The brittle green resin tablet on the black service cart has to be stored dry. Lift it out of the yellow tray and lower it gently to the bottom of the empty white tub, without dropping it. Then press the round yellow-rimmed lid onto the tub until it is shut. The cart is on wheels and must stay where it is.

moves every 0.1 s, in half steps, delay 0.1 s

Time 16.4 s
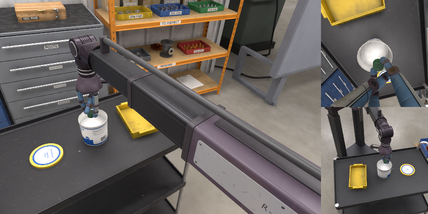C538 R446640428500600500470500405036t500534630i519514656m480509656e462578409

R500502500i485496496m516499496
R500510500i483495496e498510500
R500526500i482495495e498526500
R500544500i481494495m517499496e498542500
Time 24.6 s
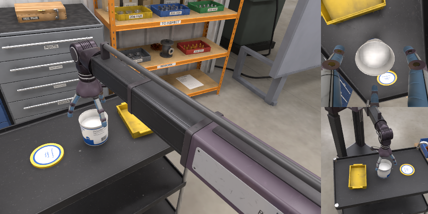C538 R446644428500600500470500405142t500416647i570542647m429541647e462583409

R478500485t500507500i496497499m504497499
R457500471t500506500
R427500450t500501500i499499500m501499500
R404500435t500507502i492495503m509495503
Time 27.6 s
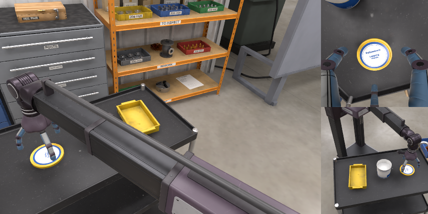C538 R407663401500600500470500405135t500424647i566538647m434538647e427601386

hold
hold
hold
hold
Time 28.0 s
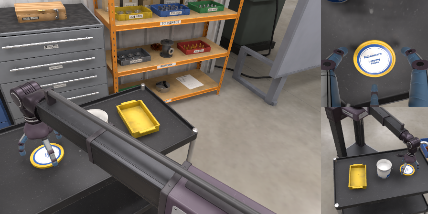C538 R407669401500600500470500405135t500424647i566538647m434538647e427608386

hold
R500508500e498508500
R500520500e498520500
R500532500e498532500
R498534500e498534500
hold
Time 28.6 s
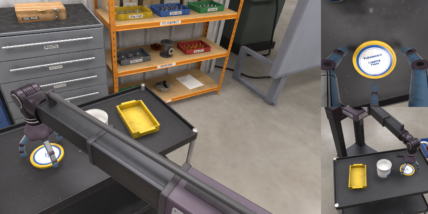C538 R407671401500600500470500405135t500424647i566538647m434538647e427610386

hold
R500504500
hold
hold
Rt500505500i498499500m502499500
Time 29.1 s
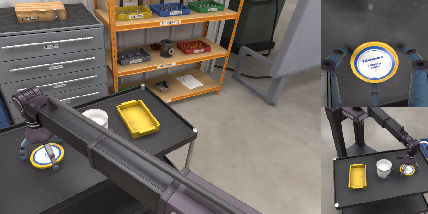C538 R407674401500600500470500405136t500424647i566538647m434538647e427613386

Rt500511500i493496500m507496500
Rt500513500i490494500m510494500
Ri490494500m510494500
Rt500507500i490494500m510494500
Rt500505500i495497500m505497500
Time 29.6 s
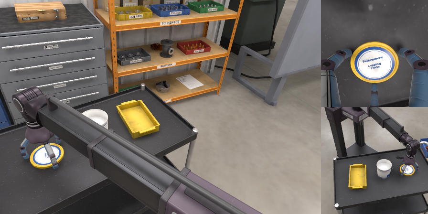C538 R407674401500600500470500405119t500435646i559534646m441534646e427613386

Rt500503501i494497501m501499501
Rt500501502i489494502m511494502
Rt500513502i474485500m526485500
Rt500525500i461477496m540477495
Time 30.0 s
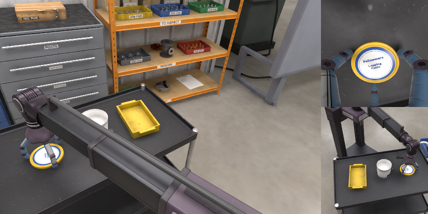C538 R407674400500600500470500405113t500436647i556532646m443532646e427613386

Rt500528499i460478494m540478494
Ri461479495
Rt500526499i463480495m537480495
Rt500523500i466481496m534481496
Rt500521500i468482497m532482497
Rt500519500i470483498m530483498
Rt500518500i472484498m528484498
Rt500517501i474485499m526485499
R498494504t500516501e500490500
R498480504i475486499m525485499e500476500
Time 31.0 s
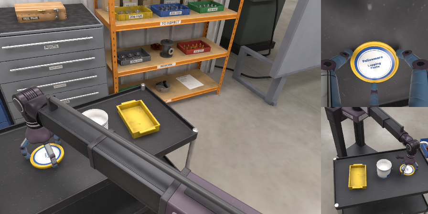C538 R407674400500600500470500405110t500436647i555531646m445531646e427613386

R498460504e500460500
R500438500e500446500
R502422498e500438500
R500422500e500436500
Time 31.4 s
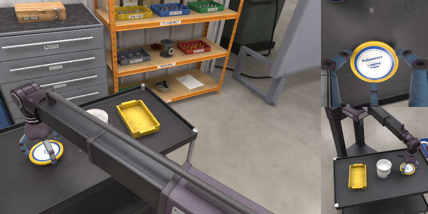C538 R407669401500600500470500405111t500435647i555530646m445530647e427609386

R500420500e500436500
R500420500e500436500
R500422500e500436500
R500424500e500436500
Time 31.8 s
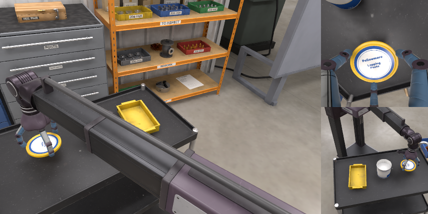C538 R407659401500600500470500405111t500435647i555530646m445530647e427599386

R500424500e500436500
R500428500e500436500
R500440500t500518500i476486499m525486499e500440500
R500458500
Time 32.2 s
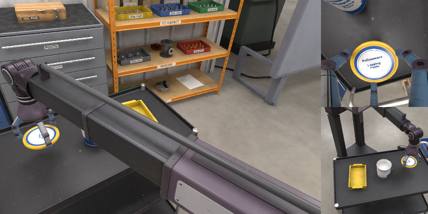C538 R407649401500600500470500405111t500435647i555530646m445530647e427589386

hold
hold
hold
hold
R518500512m524485499
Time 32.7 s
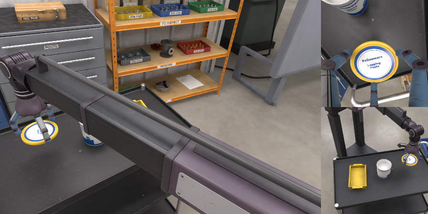C538 R407645401500600500470500405111t500435647i555530646m445530647e427583386

R537500525
R569500546
R592500562
R610500575t500517500i477485499m524486499
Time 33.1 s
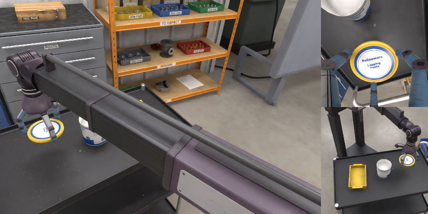C538 R412645405500600500470500405111t500435647i555530646m445529647e431583388

R618500579
R620500579
R618500579
R608500571t500518501i477487500m522487499
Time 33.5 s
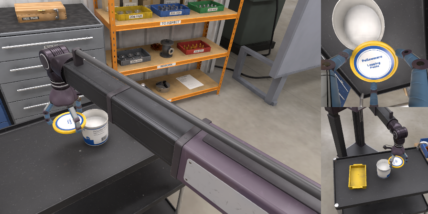C538 R430645416500600500470500405111t500434647i555529646m445529647e446583398

R592500562
R569500546
R547500531
R528500519i477486499m523486499
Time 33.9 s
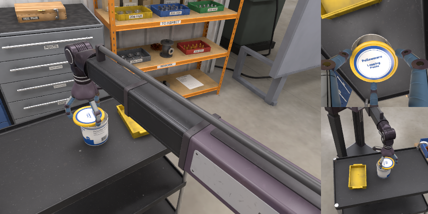C538 R444645426500600500470500405111t500434647i555529647m445529647e460583406

hold
hold
hold
hold
R500502500
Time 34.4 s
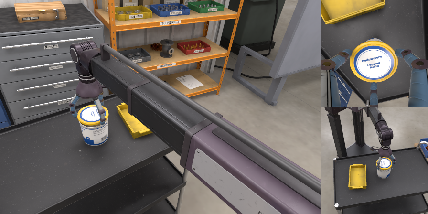C538 R446645427500600500470500405111t500434647i555529647m445529647e462583408

R500510500e500510500
R500524500m523485499e500524500
R500536500e500536500
R500536500e500536500
hold
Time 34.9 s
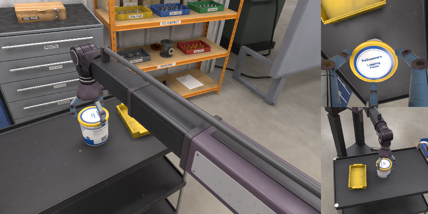C538 R446647427500600500470500405111t500434647i555529647m445529647e462586408

hold
R498506502t500518501i474488499m527488499
Rt500517501i475489499m526489499
Ri476489499
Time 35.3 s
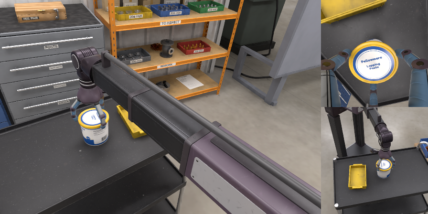C538 R446650427500600500470500405111t500434647i555529646m445528646e462589408

Rm525489499
Rt500516501
Rt500511502i484493501m516492501
Rt500502501i496498501m504498501
Rt500499500i501500500m499500500
Rt500499500i501501500m499501500
Rt500498500i501501500m498501500
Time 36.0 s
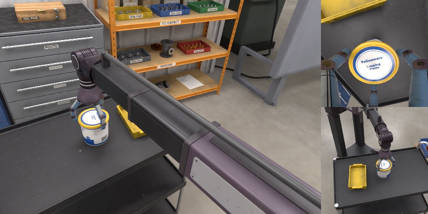C538 R446650427500600500470500405114t500432647i557530646m444530647e462589408

Rt500498500i501501500m498501500
R500500500t500495499i506504500m494504500
Rt500494499i508506500m492506500
Rt500495500i506505500
Rt500498500m497503500
hold
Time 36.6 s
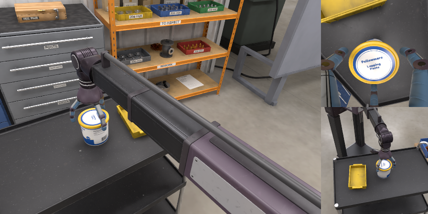C538 R446650427500600500470500405132t500425646i564536646m436536647e462589408

Rm500501500
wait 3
R500498500
R500488500e500488500
R500472500e500472500
R500452500e500456500
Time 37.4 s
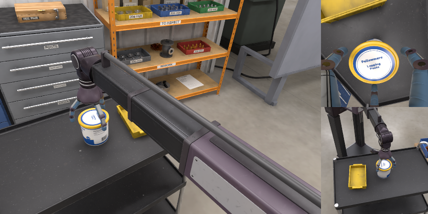C538 R446650427500600500470500405133t500425646i565537646m435537647e462589408

R500434500e500444500
R500424500e500438500
R500422500e500436500
R500424500e500436500
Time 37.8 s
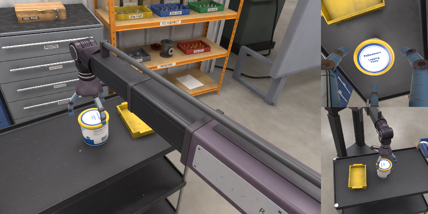C538 R446641427500600500470500405133t500425646i565537646m435537647e462581408

R500430500e500436500
R500442500e500442500
hold
hold
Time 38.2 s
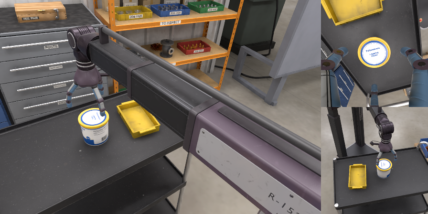C538 R446632427500600500470500405133t500425646i565537646m435537647e462571408

hold
hold
hold
hold
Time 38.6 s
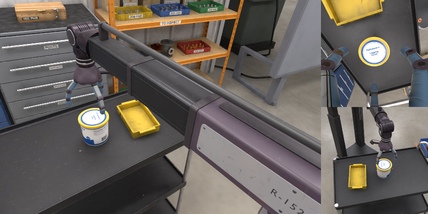C538 R446630427500600500470500405133t500425646i565537646m435537647e462569408

hold
hold
hold
hold
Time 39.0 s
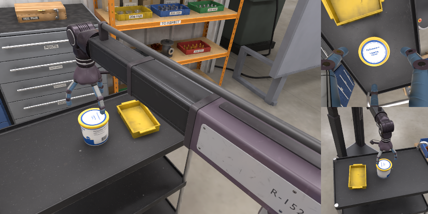C538 R446630427500600500470500405133t500425646i565537646m435537647e462569408

done
